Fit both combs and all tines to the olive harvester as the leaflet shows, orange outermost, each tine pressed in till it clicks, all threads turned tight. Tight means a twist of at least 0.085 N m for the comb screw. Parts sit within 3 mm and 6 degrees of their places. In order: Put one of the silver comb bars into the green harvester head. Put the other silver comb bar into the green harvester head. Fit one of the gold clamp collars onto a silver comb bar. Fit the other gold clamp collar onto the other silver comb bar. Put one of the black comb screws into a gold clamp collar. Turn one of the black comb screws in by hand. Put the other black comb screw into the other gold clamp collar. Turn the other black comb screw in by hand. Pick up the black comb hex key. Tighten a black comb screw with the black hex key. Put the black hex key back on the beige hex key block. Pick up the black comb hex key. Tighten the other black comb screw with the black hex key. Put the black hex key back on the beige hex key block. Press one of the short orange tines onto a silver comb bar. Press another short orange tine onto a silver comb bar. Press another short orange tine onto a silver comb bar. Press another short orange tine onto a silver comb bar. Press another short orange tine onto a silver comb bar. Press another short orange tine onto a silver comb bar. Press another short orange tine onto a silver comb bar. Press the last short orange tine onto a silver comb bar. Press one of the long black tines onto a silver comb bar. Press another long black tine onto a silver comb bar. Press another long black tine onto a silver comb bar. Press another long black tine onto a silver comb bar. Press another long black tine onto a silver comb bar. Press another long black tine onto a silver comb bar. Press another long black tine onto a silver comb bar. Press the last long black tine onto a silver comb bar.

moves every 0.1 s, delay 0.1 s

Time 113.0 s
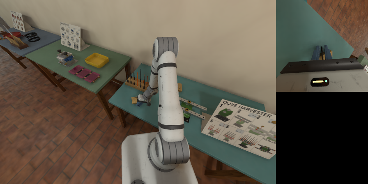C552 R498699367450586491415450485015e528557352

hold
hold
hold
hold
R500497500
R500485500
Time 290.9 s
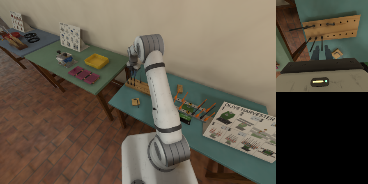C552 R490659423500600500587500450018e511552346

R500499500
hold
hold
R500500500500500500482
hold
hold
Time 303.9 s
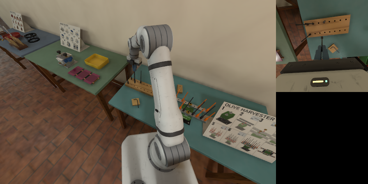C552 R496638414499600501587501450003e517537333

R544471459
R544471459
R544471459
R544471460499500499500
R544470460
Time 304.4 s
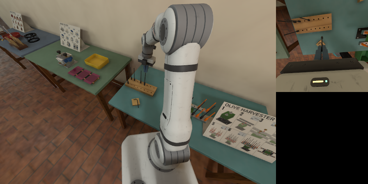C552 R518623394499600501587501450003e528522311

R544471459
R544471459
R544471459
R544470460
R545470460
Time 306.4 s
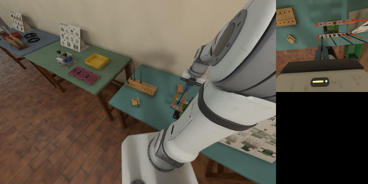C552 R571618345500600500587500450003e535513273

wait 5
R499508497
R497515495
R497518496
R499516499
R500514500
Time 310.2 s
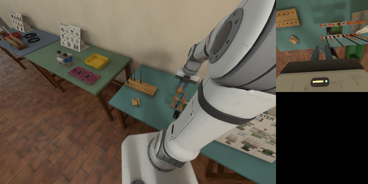C552 R562619356500600500587500450018e536514282

R460521556
R460521557
R460521557
R460521556
R460521556
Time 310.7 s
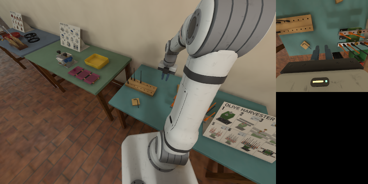C552 R542629383501600499587499450018e535521308

R460521556
R461521556
R461521556
R461521557
R461520556
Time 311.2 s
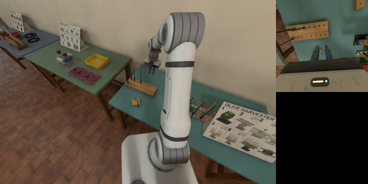C552 R522639411501600499587499450018e527536333

R462520555
R468519546
R479518531
R489514517
R495508508
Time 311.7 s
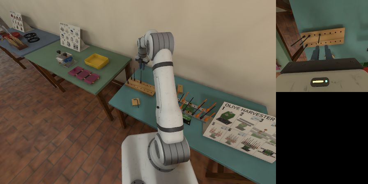C552 R507648432501600499587499451018e520553349

R498504504
hold
hold
hold
hold
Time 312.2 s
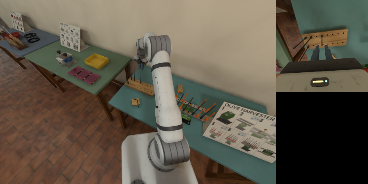C552 R506650434500600500587500451018e520555350

hold
R500510500
R500519500
R500524500
R500520500
R500512500
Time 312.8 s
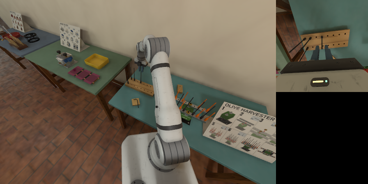C552 R506658434500600500587500451018e519558352

hold
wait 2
R500500499500500500482
hold
hold
R500499500
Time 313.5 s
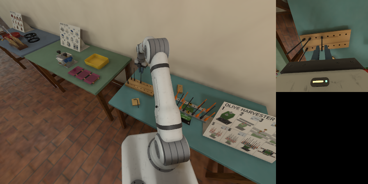C552 R506659434500600500587500451007e519558352

hold
hold
R500492500
R501479499
R509466493
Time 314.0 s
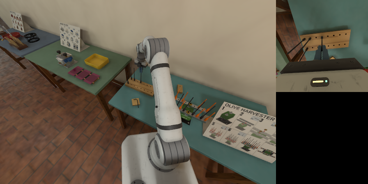C552 R506656434500600500587500451003e520557351

R523460481
R536461470
R544466462
R547471460
R549474459
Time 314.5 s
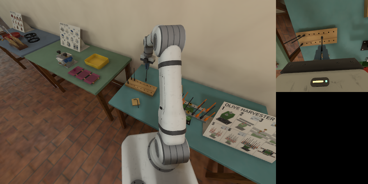C552 R523638420500600501587500451003e529539336

R549474459
R549473458
R549473459
R549473459
R549474459
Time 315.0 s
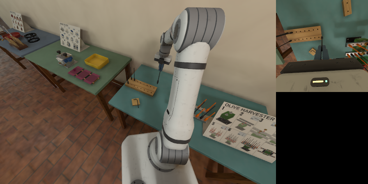C552 R548625400500600501587501450003e538525317

R549473459
R549473459
R549473459
R549474458
R549474458
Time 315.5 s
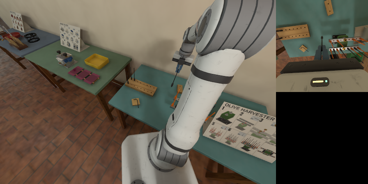C552 R572612379500600501587501451003e543518298

R549473459
R549473459
R550473459
R550474459
R550475459
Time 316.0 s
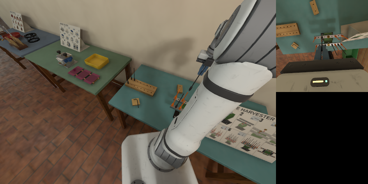C552 R596598359499600501587501451003e544515286

R550478458
R548493460
R543515464499500499500
R532539475
R517555488
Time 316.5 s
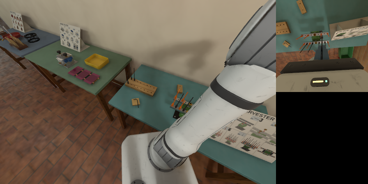C552 R617600341500600501587501451003e549515284

R505554496499500500500
R500541500
R500524500
R500513500
R500506500
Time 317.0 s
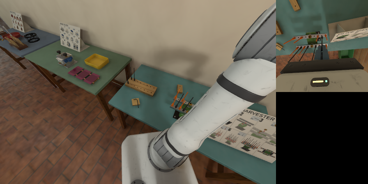C552 R619618340500600500587500450003e555517288

hold
hold
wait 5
R499507499
R497514499
R497517499
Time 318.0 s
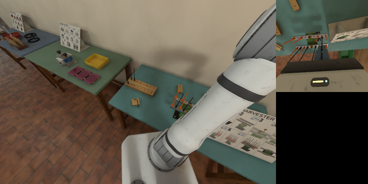C552 R618620340500600500587500450003e555518289

R499515500
R500514500
R500513500
R500512500
R500511500
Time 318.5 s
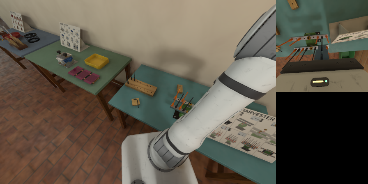C552 R618628340500600500587500450003e558519291

R500510500
R500508500
R500509500
hold
hold
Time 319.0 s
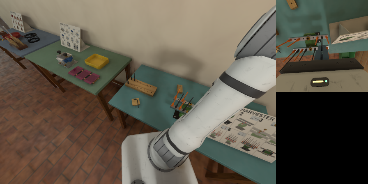C552 R618630340500600500587500450003e559519292

R499502500
R499498500
R499497500
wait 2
R500497500500500500515
hold
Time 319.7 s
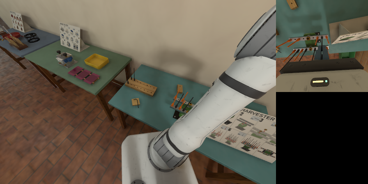C552 R618630340500600500587500450003e558519291

hold
hold
hold
hold
hold
hold
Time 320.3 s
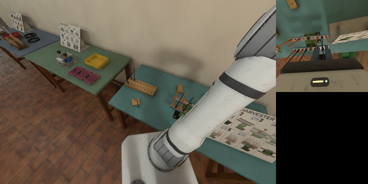C552 R618629340500600500587500450018e558519291

R500492500
R500478500
R491470507
R476472519
R462485532
R453500539
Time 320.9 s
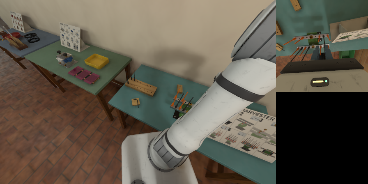C552 R612618345500600500587500450018e551517288

R448511542
R447515543
R447515543
R447515543
R447514543
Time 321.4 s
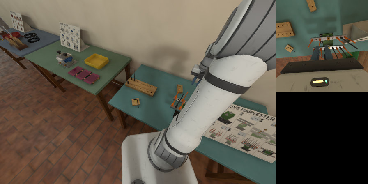C552 R586624365501600500587499450018e547518297

R446515544
R446515544
R447515544
R447515543501500501500
R447515543
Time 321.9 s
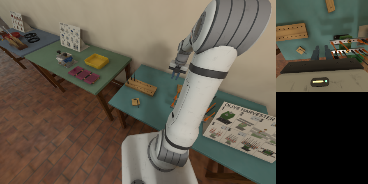C552 R560631386501600499587499450018e541523312

R447515543
R447515543
R447515543
R446515543
R446515543
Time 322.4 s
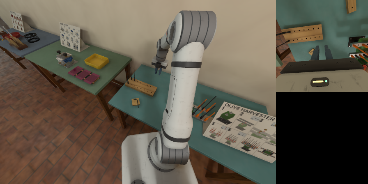C552 R534638408500600499587499450018e532533330

R447515544
R448515544
R448515543
R448515542
R448515542
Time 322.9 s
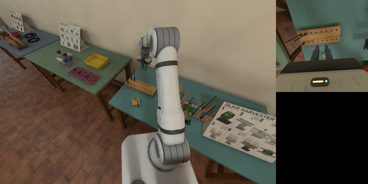C552 R507645429500600499587499450018e519551347

R456513536
R469510526
R482505515
R491502508
R495501504
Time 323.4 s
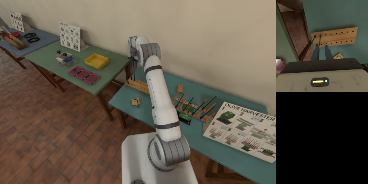C552 R490649442500600499587499450018e511566356

R498501502
hold
hold
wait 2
R500509500
R500519500
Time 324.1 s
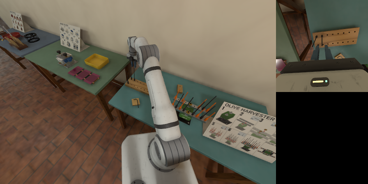C552 R490650443500600500587500450018e511567356

R500524500
R500520500
R500512499
hold
hold
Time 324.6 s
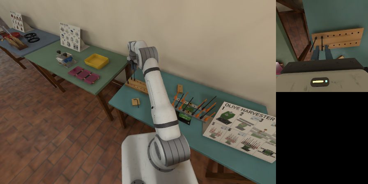C552 R490659443500600500587500450018e511571358

hold
hold
R500499500500500500482
hold
hold
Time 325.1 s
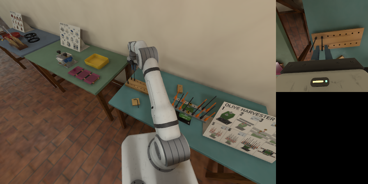C552 R490659443500600500587500450008e511570358

R500500500
hold
hold
R501498500
R501486500
R502472498
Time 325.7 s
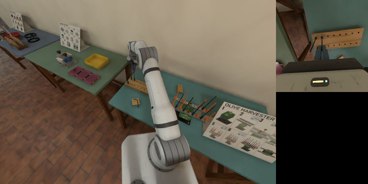C552 R490657443500600500587500450003e511570357

R510457491
R522451482
R535454472
R543464464
R547472460
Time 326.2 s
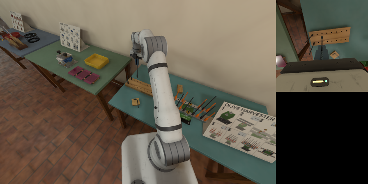C552 R502636433500600501587500451003e518550346

R549474460
R550475460
R549475460
R549475459
R549475459
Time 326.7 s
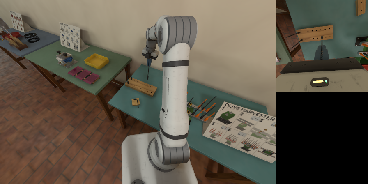C552 R526624413500600501587501450003e530531327

R550475460
R550475460
R549475460
R549475459
R550475460
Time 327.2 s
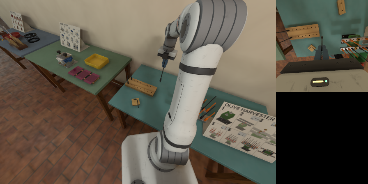C552 R550611393499600501587501450003e538520307

R550475460
R550475460
R549475460
R550476459
R551479459
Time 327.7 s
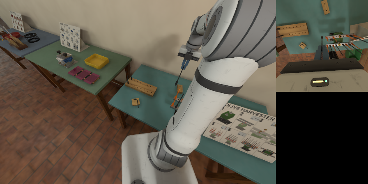C552 R575599373499600501587501451003e541516290

R552485458
R552492458
R551507459
R547522463
R536540472
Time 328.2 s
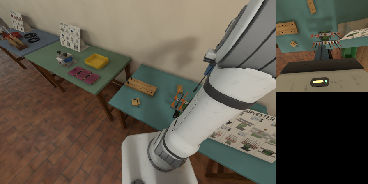C552 R599599353499600501587501450003e544515283

R524550482
R512545491
R506532497
R502517499
R501509499
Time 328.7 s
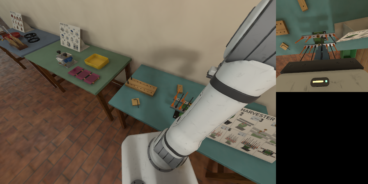C552 R606617348500600500587501450003e549516287

R500503500
hold
hold
R500500500
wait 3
R500507498
R499515496
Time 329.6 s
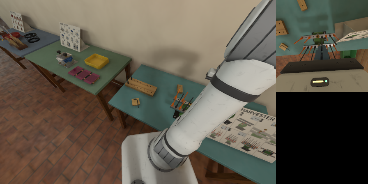C552 R606618348500600501587500450003e550516288

R499519496
R499516498
R500514500
R500513500
R500512500
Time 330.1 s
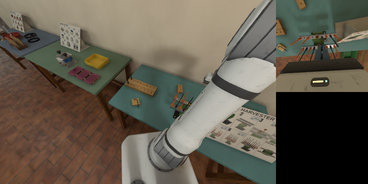C552 R606627347500600500587501450003e552517290

R500510500
R500509500
R500510500
hold
hold
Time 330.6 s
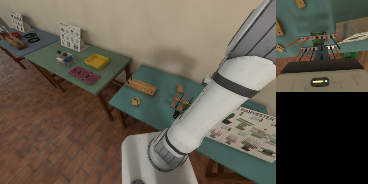C552 R606630347500600501587501450004e554518292

hold
R500503500
R500498500
R500497500
hold
hold
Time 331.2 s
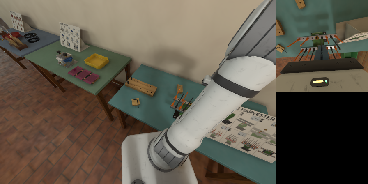C552 R606629346500600501587501450003e553518291

R500497500499500500515
hold
hold
hold
hold
hold
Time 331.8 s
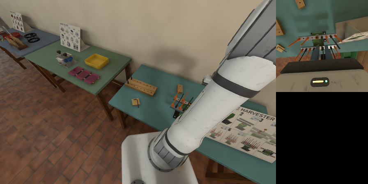C552 R606629347500600500587500450018e553518291

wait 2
R500492500
R500479500
R492471505
R477472515
R461484526
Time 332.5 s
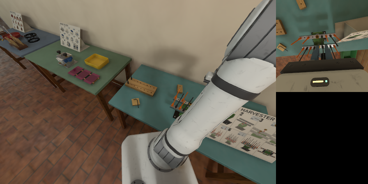C552 R604621348500600500587500450018e548516288

R451498533
R446511534
R445515535
R444515536
R444515536
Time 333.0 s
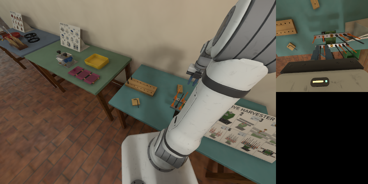C552 R579622364500600499587499450018e543517293

R445515536501500501500
R445515536
R445515536
R444516536
R444516536
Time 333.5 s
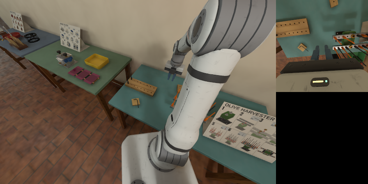C552 R552629381500600500587499450018e538520307

R445515536
R445515536
R445515536
R444515536
R445515536
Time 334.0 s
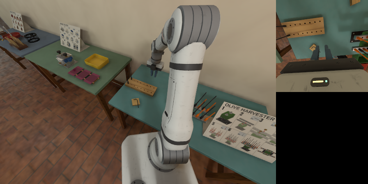C552 R524636399500600499587499450018e528529323

R445516536
R445516536
R445515536
R445515536
R446515536
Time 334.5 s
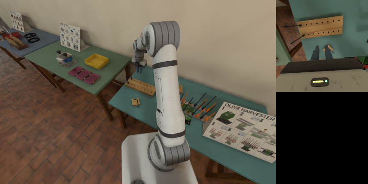C552 R497643417501600499587499450018e514543339

R447515535
R455513530
R468510521
R481506513
R490502507
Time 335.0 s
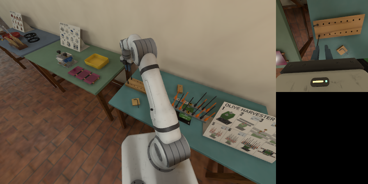C552 R475649431500600499587499450018e504560349

R495501503
hold
hold
hold
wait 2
R501509500
